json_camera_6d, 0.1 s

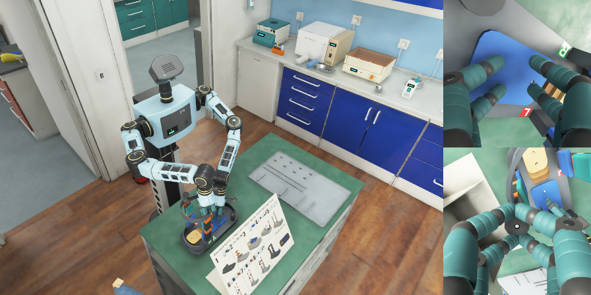R -64 267 1223, 1 74 67, -40 -61 68, 0, tips 19 -7 130, 19 4 129, -19 6 130, -19 -3 129. L -24 357 1474, -10 96 27, -21 25 -95, 24, tips 19 20 132, 19 -20 131, -19 -20 131, -19 20 131. Base. Camera 1314, -1 -74 -67
{"right": {"position": [-0.064, 0.267, 1.223], "rotation": [-0.917, 0.273, -0.290, -0.398, -0.612, 0.683], "gripper": 0.000, "thumb": [0.019, -0.007, 0.130], "index": [0.019, 0.004, 0.129], "middle": [-0.019, 0.006, 0.130], "ring": [-0.019, -0.003, 0.129]}, "left": {"position": [-0.024, 0.357, 1.474], "rotation": [0.972, 0.153, -0.177, -0.212, 0.248, -0.945], "gripper": 0.024, "thumb": [0.019, 0.020, 0.132], "index": [0.019, -0.020, 0.131], "middle": [-0.019, -0.020, 0.131], "ring": [-0.019, 0.020, 0.131]}, "base": [0.000, 0.000, 0.000]}

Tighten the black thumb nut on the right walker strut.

{"right": {"position": [-0.062, 0.267, 1.223], "rotation": [-0.927, 0.257, -0.272, -0.374, -0.620, 0.689], "gripper": 0.034, "thumb": [0.019, -0.027, 0.131], "index": [0.019, 0.028, 0.131], "middle": [-0.019, 0.027, 0.130], "ring": [-0.019, -0.028, 0.131]}, "left": {"position": [-0.024, 0.362, 1.478], "rotation": [0.972, 0.152, -0.176, -0.210, 0.245, -0.946], "gripper": 0.032, "thumb": [0.019, 0.020, 0.132], "index": [0.019, -0.029, 0.132], "middle": [-0.019, -0.030, 0.133], "ring": [-0.019, 0.020, 0.131]}, "base": [0.000, 0.000, 0.000]}
